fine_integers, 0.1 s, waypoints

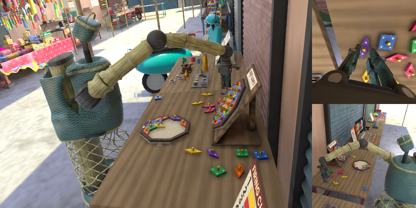R 927 39 67, -2 1 -100, -52 -85 0, 26. Base. Camera 621 -1534 707, -11 91 -41, 99 5 -15
92718,3887,6672,-30236,8461,356,2622,0,0,0

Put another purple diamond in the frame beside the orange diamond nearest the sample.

92937,4039,5799,-30270,8358,205,2622,43,0,-11
